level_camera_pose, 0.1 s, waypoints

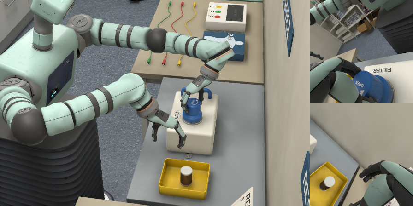R 19 882 998, 0 100 0, 96 0 -28, 64, tips 12 1 105, 18 78 106, 3 78 105. L 109 932 1233, 0 100 -1, 83 1 56, 49, tips 13 -9 105, 18 -71 105, 3 -70 105. Base. Camera 1091, -1 60 80, 100 2 0
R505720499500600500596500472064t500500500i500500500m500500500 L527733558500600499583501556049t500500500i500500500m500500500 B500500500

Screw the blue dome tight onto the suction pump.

R505720500500600500596500473064 L527733558500600501584500554051i500498500m500498500
